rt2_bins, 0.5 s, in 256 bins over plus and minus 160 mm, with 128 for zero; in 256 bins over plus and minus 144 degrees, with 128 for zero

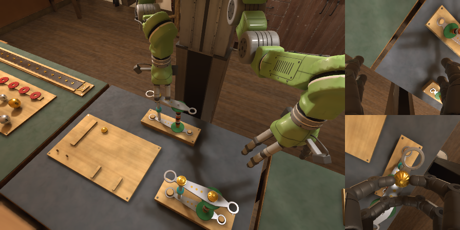R 326 -1 1031, 0 0 -100, -88 -48 0, 19, tips 19 -18 131, 18 17 130, -18 6 129, -18 -6 129. L 421 395 1081, 0 0 -100, 59 -81 0, 126, tips 18 74 147, 18 -74 147, -18 -74 147, -18 74 147. Base. Camera 768 258 1540, -57 -28 -77, -45 89 1

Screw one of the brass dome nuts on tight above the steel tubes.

0 142 126 128 128 128 74 246 128 128 128 128 128 128 128 128 128 128 128 128 128 128 128 128 128 128 0 128 128 128 128 128 128 128 128 128 128 128 128 128 128 128
